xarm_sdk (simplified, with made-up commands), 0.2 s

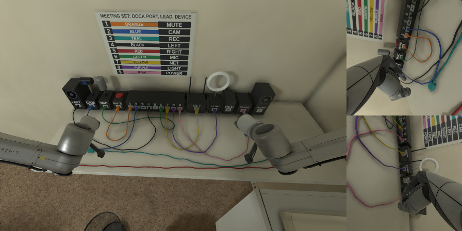R 538 -324 101, 34 -56 -76, 86 50 1, 8, tips 16 33 134, 17 68 136, 7 47 80, -11 43 71. L 517 371 98, 12 63 -77, -98 18 0, 12, tips 15 -30 134, 17 -70 136, 7 -47 80, -11 -43 71. Base. Head 0 47. Camera 135 0 632, 68 0 -73, 0 -100 0
right.set_servo_cartesian([538.1, -324.2, 101.2, 178.9, 40.4, 119.4])
right.set_gripper_position(65)
right.move_thumb(15.7, 33.4, 134.1)
right.move_index(16.8, 67.9, 135.9)
right.move_middle(7.0, 47.3, 80.2)
right.move_ring(-10.7, 43.4, 71.0)
left.set_servo_cartesian([517.1, 371.3, 97.6, -179.8, 39.8, -100.2])
left.set_gripper_position(99)
left.move_thumb(15.2, -30.4, 134.3)
left.move_index(16.6, -70.4, 135.7)
left.move_middle(7.1, -47.0, 79.8)
left.move_ring(-10.7, -43.4, 70.9)
base.move(0.0, 0.0, 0.0)
head.move(-0.1, 46.9)

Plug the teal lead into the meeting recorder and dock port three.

right.set_servo_cartesian([524.0, -378.2, 100.2, 179.5, 40.2, 113.8])
right.set_gripper_position(63)
right.move_thumb(16.2, 33.2, 134.2)
right.move_index(16.7, 67.8, 135.8)
right.move_middle(6.9, 46.7, 79.5)
right.move_ring(-10.7, 43.5, 70.5)
left.set_servo_cartesian([504.3, 364.1, 83.9, -179.9, 39.8, -95.2])
left.move_thumb(15.4, -30.9, 134.1)
left.move_index(16.3, -69.7, 135.6)
left.move_middle(6.2, -46.8, 79.4)
left.move_ring(-10.7, -43.7, 70.2)
base.move(0.2, 0.0, 0.0)
